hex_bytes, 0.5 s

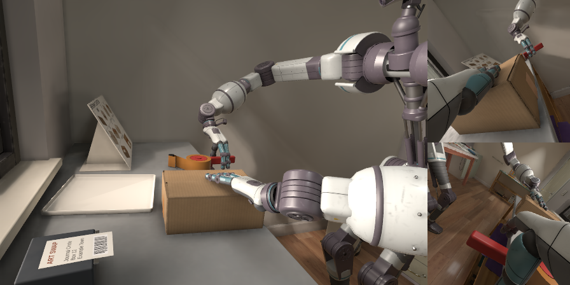R 53 378 1120, 7 99 -14, 35 -16 -92, 119, tips 21 -23 146, 30 135 151, 6 135 152. L 83 361 634, -27 90 34, 54 44 -72, 34, tips 70 -129 92, 37 -177 119, 6 -190 126. Base. Camera 1177, 2 25 97, 100 -7 0

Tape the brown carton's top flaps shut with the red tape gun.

805797AAD8008008001D27FE8B48537FE745816801728804800800800800800800D6A8128098038008008007FB7FC7EF800800800
